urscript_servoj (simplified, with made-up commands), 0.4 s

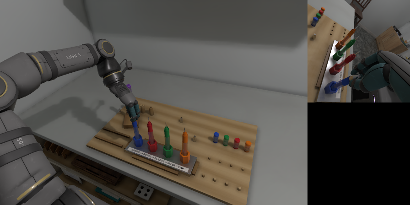R joints 100 -47 103 93 14 95 118, 400 96 956, 1 -1 -100, -48 -88 0, 6, tips 12 30 105, 21 50 106, 5 48 105. Torso joints 492. Base. Camera 23 -215 1354, 69 42 -59, 46 -89 -9
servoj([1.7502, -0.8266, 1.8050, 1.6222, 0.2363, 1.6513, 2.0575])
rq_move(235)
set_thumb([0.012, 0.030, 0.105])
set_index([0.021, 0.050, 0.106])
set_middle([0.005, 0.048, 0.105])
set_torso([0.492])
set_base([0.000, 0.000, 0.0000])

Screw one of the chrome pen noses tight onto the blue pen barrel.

servoj([1.7494, -0.8261, 1.8046, 1.6231, 0.2359, 1.6505, 2.0569])
rq_move(198)
set_thumb([0.012, 0.024, 0.105])
set_index([0.021, 0.056, 0.106])
set_middle([0.005, 0.054, 0.105])
set_base([0.000, 0.000, -0.0001])
